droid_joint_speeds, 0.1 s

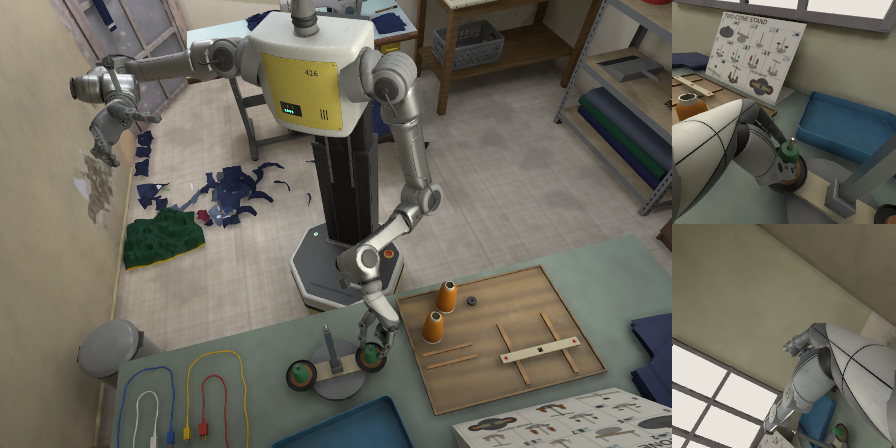R joints 26 79 -3 126 -104 22 -66, 532 -183 607, 23 97 8, 97 -22 -5, 104, tips 9 -10 133, 25 112 135, 7 113 135, -11 113 131. L joints 3 19 -20 103 -29 -73 122, 611 355 82, 67 -11 -73, -18 -98 -1, 20, tips 14 -25 134, 16 -74 136, 7 -48 68, -11 -47 60. Torso joints 824. Base. Camera 965 495 1104, -54 -29 -79, -37 92 -9

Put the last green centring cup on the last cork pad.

[0.00, 0.00, 0.01, 0.00, 0.00, 0.00, 0.00, 0.00, 0.000, 0.000, 0.000, 0.000, 0.000, 0.000, 0.000, 0.000, 0.000, 0.000, 0.000, 0.000, -0.03, 0.01, 0.01, 0.10, 0.01, -0.06, -0.04, 0.71, -0.006, 0.027, 0.000, 0.000, -0.033, 0.000, 0.000, 0.005, 0.025, 0.000, 0.010, 0.025, 0.001, 0.000, 0.000, 0.00]
